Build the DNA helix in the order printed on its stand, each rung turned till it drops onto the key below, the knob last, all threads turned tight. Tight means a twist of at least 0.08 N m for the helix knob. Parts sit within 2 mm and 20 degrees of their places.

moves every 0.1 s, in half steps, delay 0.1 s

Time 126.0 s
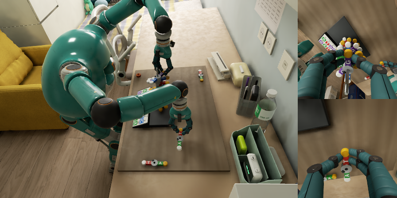C543 R516686392503600491598496481010t500482645i512510646m488509646e454610355 L500648452491600499571506430016t500519646i512484646m488486647e486582524

R518420588 L544488546498492499500t500505500
R514420586 L560512563497484501500
R508422587499502502500 L569540573499478502500
R500420586 L574556576500474500500i500499500
R490420585e526460548 L574562576501472498500
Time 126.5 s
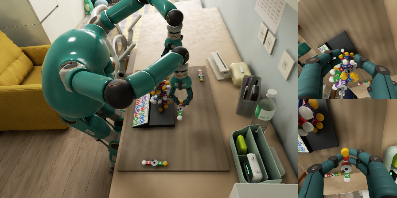C543 R520664417502600490598496481010t500482645i512510646m488509646e465602366 L515650467490599497580506440029t500524646i512478646m488477647e488584535

R479420584 L574562576501472498500e511536545
R470418581500502500500 L574562578498474499500e511534539
R464418581 L574558576498474499500
R460424580 L572566576501474498500
R460426578t500516494i500487495 L574564576501472498500
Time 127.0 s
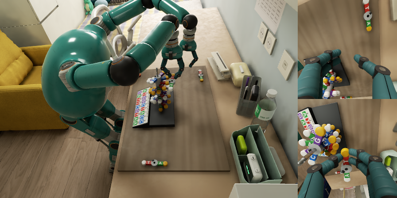C543 R512641440502600491598496480010t500482645i512510646m488509646e471590380 L535667488492599493593505463030t500524646i512477646m488477647e491594547

R464438573 L574560576499472497500
R470458568 L572562578499474497500
R482482557 L569562573501476498500
R491500548 L563560564500476500500
R496504526 L542556541500484500500
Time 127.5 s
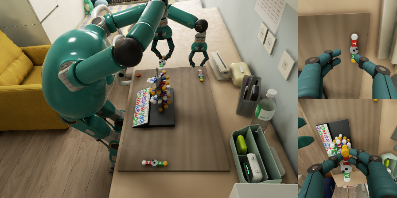C543 R504629457502600490598496480010t500482645i512510646m488509646e474583394 L554683507495599491599504485030t500524646i512477646m488477647e494609550

L518548516501494498500
L506528502
L501508498
hold
hold
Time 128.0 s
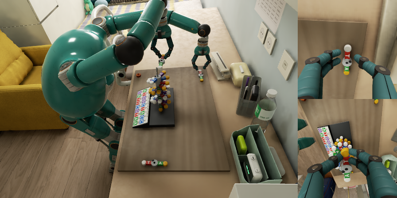C543 R504630460502600491598496480010t500482645i512510646m488509646e475583396 L560693512496599491600504492030t500524646i512477646m488477647e496617547

R494500494 L500514500
R485500487501500498500 L500530500
R477500480 L498536499
R474500477501500498500 L500530500
R478502483501500498500 L500518500
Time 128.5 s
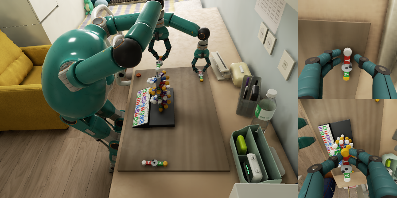C543 R500630457503600491598495480010t500482645i512510646m488509646e474583393 L560699512496599491600504492030t500524646i512477646m488477647e496620547

R485504489e487494481
R494504494
R499504497500500500500 L498504499
R500506500
R500510500 Lt500501500
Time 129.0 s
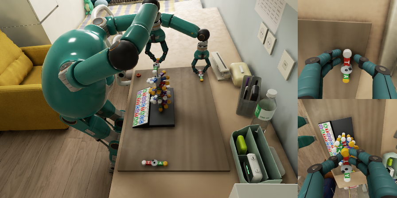C543 R497631455504600492598495480010t500482645i512510646m488509646e471582389 L560700512496599491600503492029t500524645i512477646m488477647e496622547

R502510501
R502510501
Ri500486494m500490496
hold
Lt500501501
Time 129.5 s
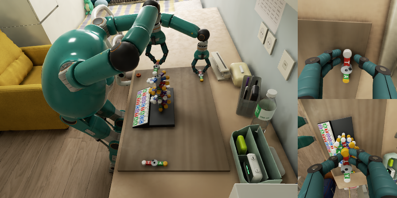C543 R497633455504600492598495480010t500482645i512510647m488509646e472583388 L560700512496600491600503492029t500524645i512477646m488477647e496622547

hold
R502502501 Lt500497501i500504500m500505500
R499512502503498499500 Lt500496500i500505500
R499524502504496499500 Lt500495500m500506500
R497532501502492501500 Lt500494500i500505500m500506500
R496534501498486499500 Li500505500m500506500
R495532503498486499500 Lt500494499i500505500m500506499
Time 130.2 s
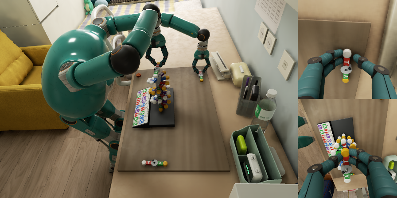C543 R497638455504600493598495483010t500482645i512510647m488509646e473585387 L560700512497600491600503492022t500522646i512482646m488483647e496622547

R496528501500488500500 Lt500493499i500505500m500506500
R497522501 Lt500493499i500505500m500505500
R500514500 Lt500498499i500505500m500500499
R500508500 Lt500495498i500502499m500503499
Lt500489496i500506497m500507497
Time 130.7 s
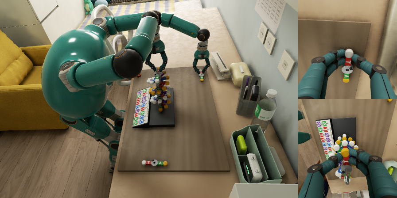C543 R496644455505600493599494492010t500482645i512510647m488509646e474588386 L560700512497600491600503492013t500519646i512488647m488488647e496621547

Lt500483493i500510495m500511496
Lt500482492i500511495m500512495
Li500511495
Lt500483493
hold
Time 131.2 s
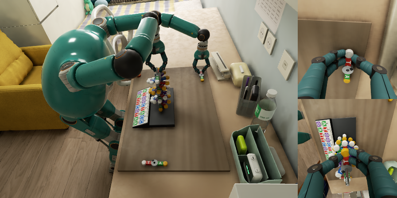C543 R496645455505600493599494492010t500482645i512510647m488509646e474589386 L560700512496599491600503492010t500517645i512489646m488490646e496622547

hold
R502502501500498500500t500508497i500492497m500495498
Rt500501500i500499500m500499500 L498500499
Rt500499500i500502500m500502500 L498478499
R499498504t500498500i500503500m500503500 L496452494500506500500
R500484519t500497500i500504500m500504500 L483432474500526500500
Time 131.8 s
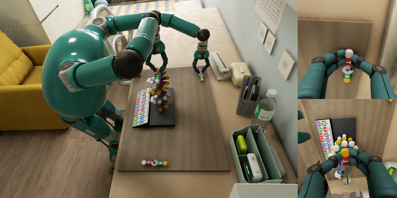C543 R496645455505600493600494492013t500481646i512512647m488510646e474589386 L560698512496599491600504492010t500517645i512488646m488490646e496621547

R509470526500504500500t500492500i500511500m500512500 L466424449500548500500
R535470496500518500500t500494500 L454422428500566500500e497444484
R562480457500532500500t500498500i500507500 L447422416500578500500e494444473
R576494421500542500500 L443422408500584500500
R575506402500548500500t500502500 L443422408499584502500
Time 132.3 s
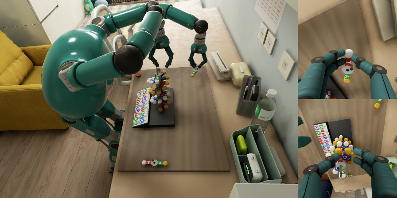C543 R503639454504600492598494480031t500474646i512522647m488521646e474587388 L550678498493600494584503446010t500517645i512488646m488490646e495606545

R558520392500550500500e477514448 L444424413501584503500
R534534387500552500500e470516442 L445422411500584500500
R504548388500552500500e459522430 L443420410500584500500
R480560391500550500500e450526425 L442422412500584500500
R468564395500546500500e442524427 L442422412500582500500
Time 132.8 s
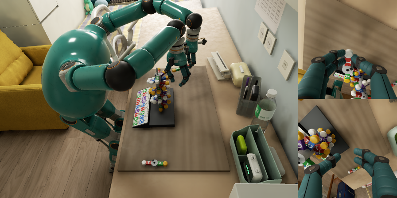C543 R516646424499600492577496436030t500476646i512523647m488523646e467592373 L533656473491600502518503402010t500517645i512488646m488490646e492596531

R464568396499546502500 L442424412499582502500
R462566397499546502500 L443422410499584502500
R462566397500546500500 L444424413500582500500
R462566397500546500500 L448438420500570500500
R462566397500544500500 L455456431500554500500
